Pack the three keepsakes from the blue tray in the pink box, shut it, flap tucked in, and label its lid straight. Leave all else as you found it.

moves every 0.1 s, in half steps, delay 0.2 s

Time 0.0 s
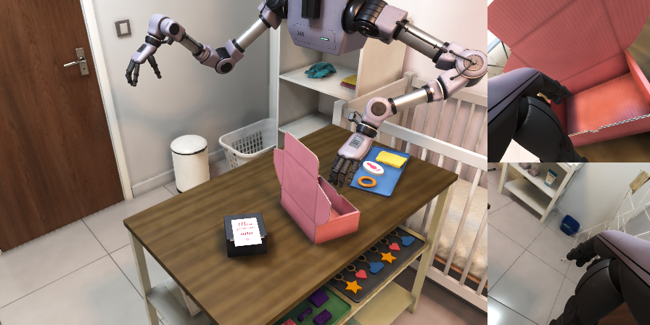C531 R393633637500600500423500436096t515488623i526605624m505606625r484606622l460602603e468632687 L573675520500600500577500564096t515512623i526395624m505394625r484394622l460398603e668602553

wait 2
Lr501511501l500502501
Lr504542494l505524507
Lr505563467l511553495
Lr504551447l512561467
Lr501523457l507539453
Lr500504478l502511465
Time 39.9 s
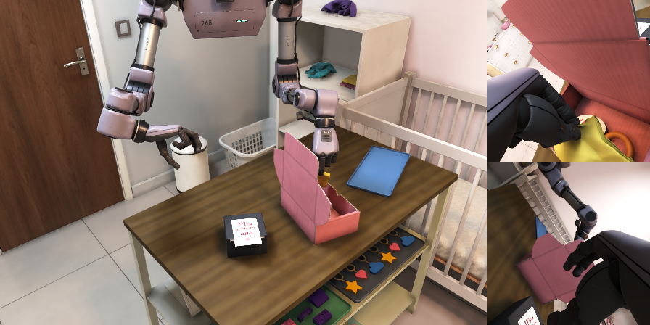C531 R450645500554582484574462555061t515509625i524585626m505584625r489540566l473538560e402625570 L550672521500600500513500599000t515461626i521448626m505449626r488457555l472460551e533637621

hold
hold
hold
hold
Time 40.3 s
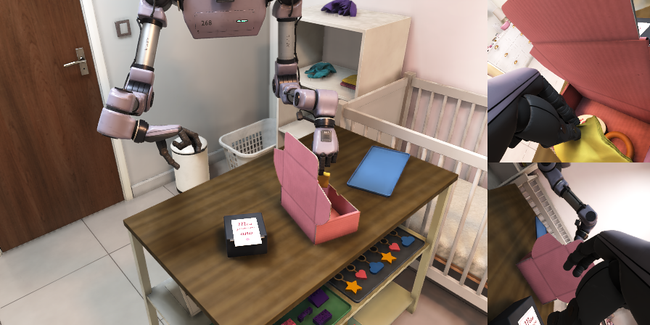C531 R450645500554582484574462555061t515509625i524585626m505584625r489540566l473538560e402625570 L550672521500600500513500599000t515461626i521448626m505449626r488457555l472460551e533637621

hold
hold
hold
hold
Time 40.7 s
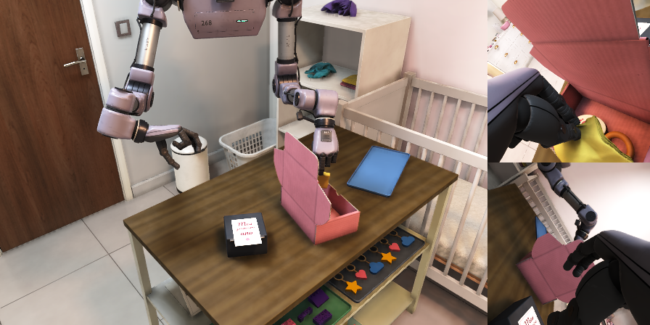C531 R450645500554582484574462555061t515509625i524585626m505584625r489540566l473538560e402625570 L550672521500600500513500599000t515461626i521448626m505449626r488457555l472460551e533637621

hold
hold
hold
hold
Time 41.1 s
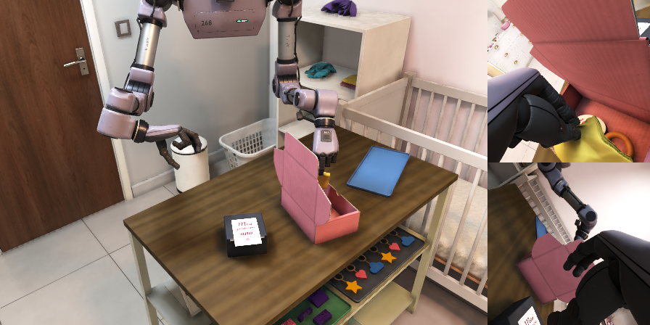C531 R450645500554582484574462555061t515509625i524585626m505584625r489540566l473538560e402625570 L550672521500600500513500599000t515461626i521448626m505449626r488457555l472460551e533637621

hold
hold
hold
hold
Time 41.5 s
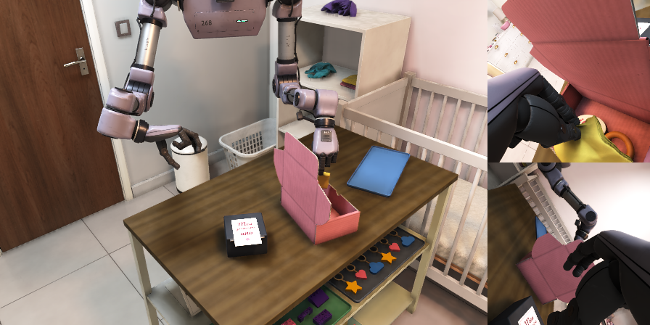C531 R450645500554582484574462555061t515509625i524585626m505584625r489540566l473538560e402625570 L550672521500600500513500599000t515461626i521448626m505449626r488457555l472460551e533637621

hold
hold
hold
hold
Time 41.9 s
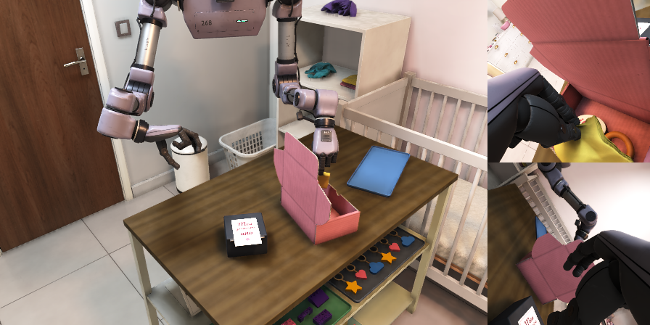C531 R450645500554582484574462555061t515509625i524585626m505584625r489540566l473538560e402625570 L550672521500600500513500599000t515461626i521448626m505449626r488457555l472460551e533637621

L500506497
L499516492
L499528486
L497536482
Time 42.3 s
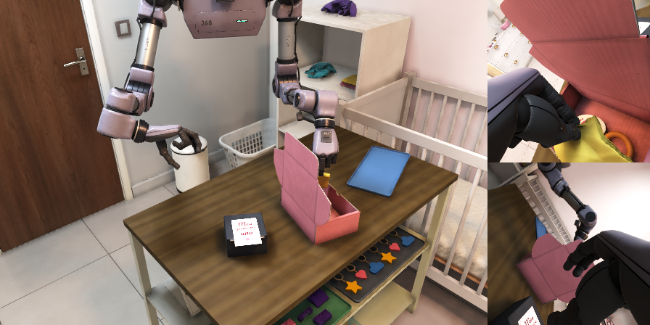C531 R450645500554582484574462555061t515509625i524585626m505584625r489540566l473538560e402625570 L550673521500600500513500599000t515461626i521448626m505449626r488457555l472460551e533637621

L497542479
L498544477
L498542475
L496536473
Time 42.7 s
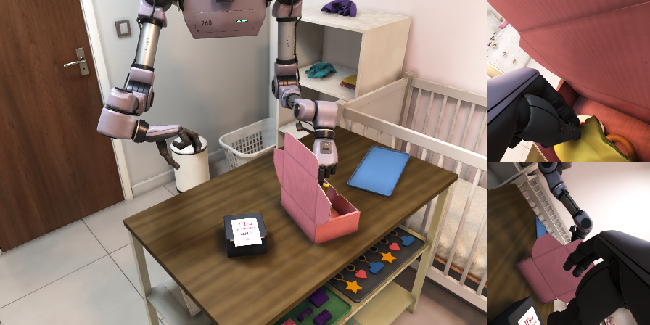C531 R450645500554582484574462555061t515509625i524585626m505584625r489540566l473538560e402625570 L550682516500600500513500599000t515461626i521448626m505449626r488457555l472460551e532637618

L495534468
L497534466
L497534466
L496536471
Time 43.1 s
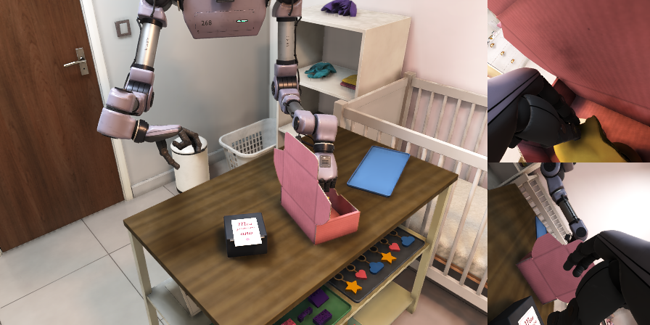C531 R450645500554582484574462555061t515509625i524585626m505584625r489540566l473538560e402625570 L549690510500600500513500599000t515461626i521448626m505449626r488457555l472460551e531636612

L495540475
L497538479
L498528483
L499518489
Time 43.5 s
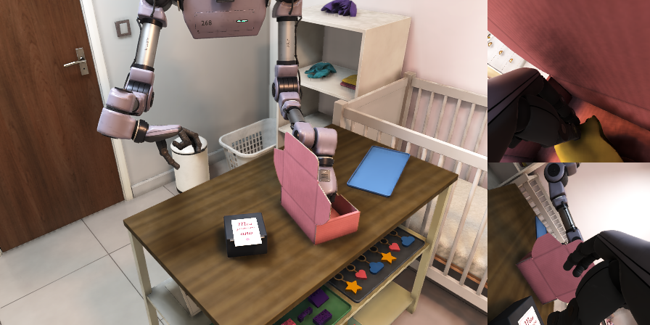C531 R450645500554582484574462555061t515509625i524585626m505584625r489540566l473538560e402625570 L548699504500600500513500599000t515461626i521448626m505449626r488457555l472460551e531635604

hold
L500502500
hold
hold
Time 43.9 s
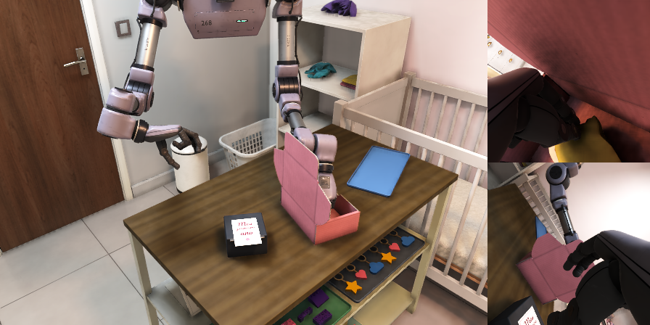C531 R450645500554582484574462555061t515509625i524585626m505584625r489540566l473538560e402625570 L548702502500600500513500599000t515461626i521448626m505449626r488457555l472460551e531634600

R499490502
R499480502 L500498500t501488496i500505499m500502498r500501502l500500502
R497468503 Lt500509499i502484502m500484500r500501505l500501504
R495460503 L500498500t500524500i502475501m500475500r500503509l501503506
R495464503 Lt500527499i503470498m500471499r500501507l501502506
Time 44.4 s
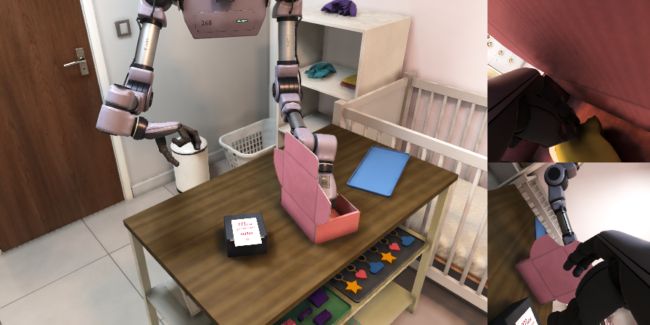C531 R450642501554582484574462555061t515509625i524585626m505584625r489540566l473538560e401625570 L548702502500600500513500599000t515461626i521447627m505448626r488457556l472460551e531634601

R497476503 Lt500523499i502481498r500501505l500501505
R500488503 L500498500i501490498m500489499r500501503
R500496500 L500496500m500496500
L500488500
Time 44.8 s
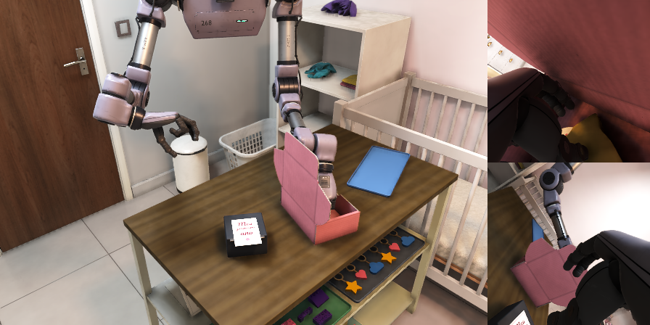C531 R449635501554583483574462555061t515509625i524585626m505584625r489540566l473538560e399624570 L548702502500600500513500599055t515488625i524417626m505418625r489459565l473462559e531634601

L500472500
L500446503500502500500
L502422507497506500500
L507414516494516501500
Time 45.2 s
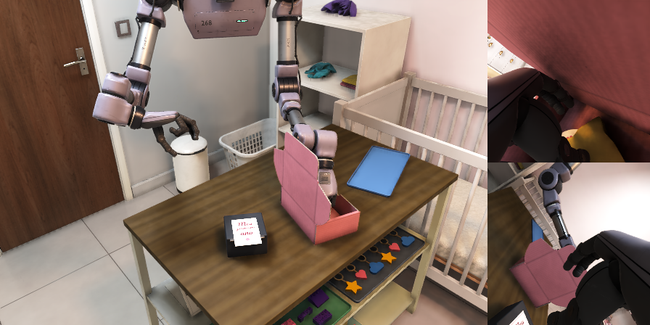C531 R449635501554582484574462555061t515509625i524585626m505584625r489540566l473538560e398624569 L548697502500600500513500599060t515491624i524415625m505415625r489460566l473462559e531634601

L511418525490526502500
L511422530489532504500
L513426534489534504500
L512430533486534504500
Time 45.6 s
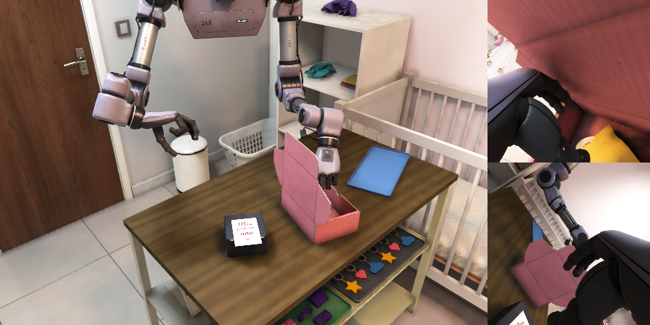C531 R449635501554582484574462555061t515509625i524585626m505584625r489540566l473538560e398624569 L549679506499600494527506596060t515491624i524415625m505415625r489460566l473462559e534635607

L510432532486536504500
L508442528486536504500
L506456518486536504500
L503472513487536503500
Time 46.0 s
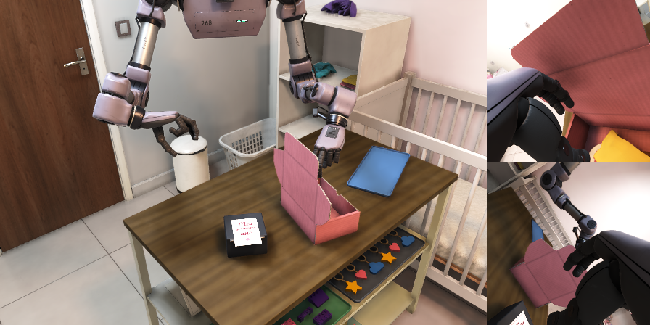C531 R449635501554582484574462555061t515509625i524585626m505584625r489540566l473538560e398624569 L551663512494599484550516585060t515491624i524415625m505415625r489460566l473462559e549635615

L499480507487536503500
L498484506488534505500
L501484506486534504500
L501482506487534503500
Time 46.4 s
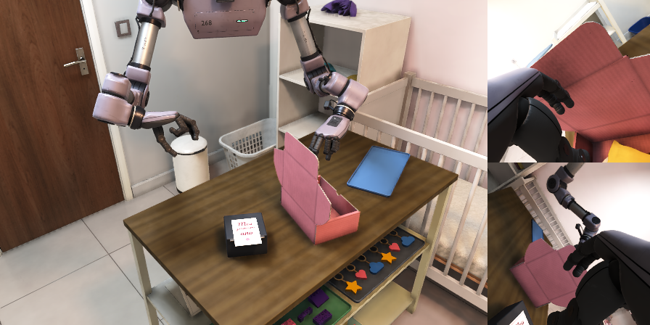C531 R449635501554582484574462555061t515509625i524585626m505584625r489540566l473538560e398624569 L551657515487597477571525566060t515491624i524415625m505415625r489460566l473462559e563631618

L499482504487534503500
L498480506486536504500
L498476509487536503500
L496470507487534503500
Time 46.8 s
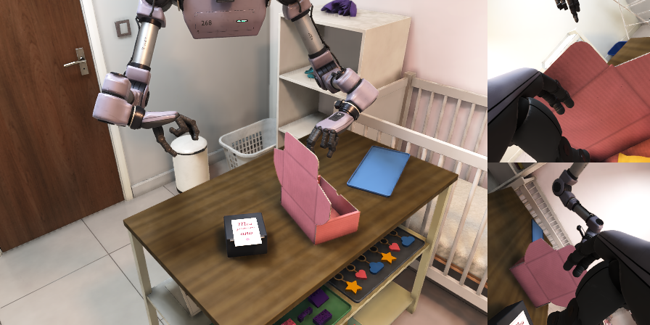C531 R449635501554582484574462555061t515509625i524585626m505584625r489540566l473538560e398624569 L550653516479594472585532543060t515491624i524415625m505415625r489460566l473462559e572627617

L494464508487534503500
L491458511487534503500
L491456511489534504500
L490456510489534504500
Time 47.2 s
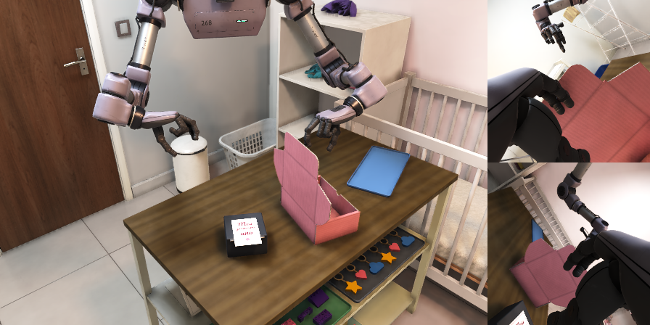C531 R449635501554582484574462555061t515509625i524585626m505584625r489540566l473538560e398624569 L549645518469590469592536515060t515491624i524415625m505415625r489460566l473462559e579622613

L490456510487536503500
L491458511487536503500
L492458509487534503500
L491458508490532502500
